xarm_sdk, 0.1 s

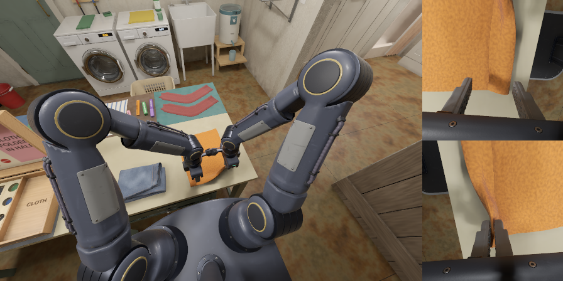R 320 -181 894, 0 0 -100, 100 0 0, 6. L 318 -29 894, -1 0 -100, -100 0 1, 58. Base. Head -16 56. Camera 41 -21 1556, 54 -16 -83, -28 -96 0
right.set_servo_cartesian([319.8, -180.5, 894.0, -179.8, -0.1, 90.0])
right.set_gripper_position(48)
left.set_servo_cartesian([318.2, -29.3, 893.7, 179.6, 0.3, -90.2])
left.set_gripper_position(445)
base.move(0.0, 0.0, 0.0)
head.move(-16.2, 55.6)

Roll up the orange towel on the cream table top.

right.set_servo_cartesian([317.5, -181.7, 892.4, -179.8, 0.0, 90.0])
right.set_gripper_position(58)
left.set_servo_cartesian([316.5, -28.1, 892.1, 179.6, 0.3, -90.2])
base.move(0.0, 0.2, 0.0)
